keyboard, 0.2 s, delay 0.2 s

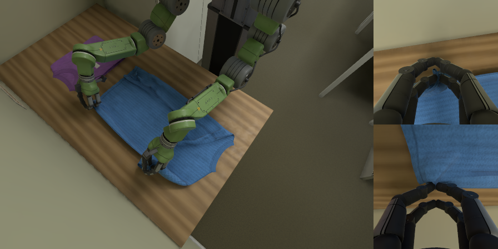R -450 782 452, -26 91 -33, 78 -1 -62, 0, tips 18 -8 144, 18 7 143, -18 5 143, -18 -5 143. L -132 716 145, -49 77 -41, -65 0 76, 0, tips 18 3 147, 18 -6 148, -18 -2 146, -18 14 145. Base. Camera 1576, 1 91 41, 100 -1 0

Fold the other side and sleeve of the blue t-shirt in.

R> d4 r1 w5 k1 j1 L> d10 r3 w11 k1 q2 j1
